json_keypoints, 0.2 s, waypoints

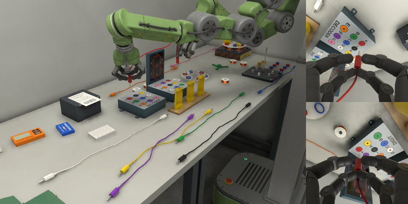R 405 264 163, 32 23 -92, -68 73 -5, 12, tips 18 -14 131, 18 14 130, -18 6 144, -18 -7 144. L 421 616 164, 25 -41 -88, 77 64 -8, 12, tips 18 14 131, 18 -14 130, -18 -8 144, -18 6 144. Base. Camera -281 1402 560, 54 -72 -43, -80 -60 0
{"right": {"points": [366.3, 236.6, 273.2, 415.4, 252.9, 163.8, 393.9, 276.0, 162.1], "thumb": [18.4, -13.7, 130.9], "index": [18.4, 13.9, 130.3], "middle": [-18.4, 6.1, 143.7], "ring": [-18.4, -6.5, 143.6]}, "left": {"points": [390.6, 665.2, 269.1, 432.8, 626.0, 162.6, 408.4, 605.8, 165.1], "thumb": [18.4, 13.9, 130.7], "index": [18.4, -13.9, 130.3], "middle": [-18.4, -7.7, 144.5], "ring": [-18.4, 6.2, 143.8]}, "base": [0.0, 0.0, 0.000]}

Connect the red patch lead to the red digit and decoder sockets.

{"right": {"points": [380.2, 247.8, 240.5, 433.7, 269.4, 134.1, 412.6, 292.9, 132.9], "thumb": [18.4, -13.7, 130.1], "index": [18.4, 14.1, 130.4], "middle": [-18.4, -1.2, 140.3], "ring": [-18.4, 0.8, 140.4]}, "left": {"points": [406.4, 655.8, 236.2, 448.5, 616.0, 129.9, 424.7, 595.0, 133.1], "thumb": [18.4, 14.4, 130.1], "index": [18.4, -14.1, 130.3], "middle": [-18.4, 0.7, 140.5], "ring": [-18.4, -1.1, 140.5]}, "base": [0.0, 0.1, 0.000]}
